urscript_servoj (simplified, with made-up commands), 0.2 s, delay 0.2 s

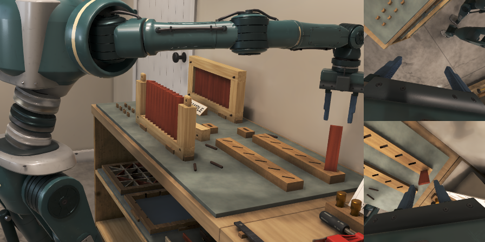R joints 100 56 -107 39 -80 88 -40, 515 -588 188, 0 0 -100, 37 -93 0, 48. L joints 126 84 -107 123 -76 104 -34, 330 363 272, 0 0 -100, -96 -27 0, 110. Torso joints 461. Base. Camera -611 -1037 484, 72 64 -27, 67 -74 4
right: servoj([1.7368, 0.9820, -1.8698, 0.6826, -1.3898, 1.5420, -0.6958])
right: rq_move(144)
left: servoj([2.2045, 1.4623, -1.8665, 2.1427, -1.3286, 1.8122, -0.5972])
left: rq_move(0)
set_torso([0.461])
set_base([0.000, 0.000, 0.0000])

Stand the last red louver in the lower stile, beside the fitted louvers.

right: servoj([1.6963, 0.9829, -1.8651, 0.6879, -1.3816, 1.5052, -0.6913])
right: rq_move(158)
